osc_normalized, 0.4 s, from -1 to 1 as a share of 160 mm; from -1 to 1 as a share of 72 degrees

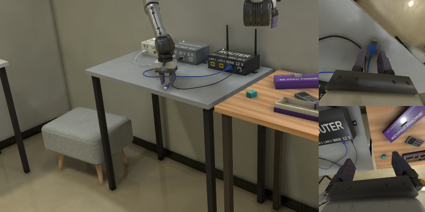R 274 -116 268, 0 0 -100, 0 -100 0, 94. L -20 215 29, 1 1 -100, -43 90 0, 32. Base. Camera -1382 -1096 741, 64 65 -40, 68 -73 -8

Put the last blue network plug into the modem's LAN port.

[0.000, 0.000, 0.000, 0.000, 0.000, 0.000, -1.00, 0.002, -0.003, -0.062, 0.000, -0.003, 0.005, 1.00, 0.000, 0.000, 0.000]
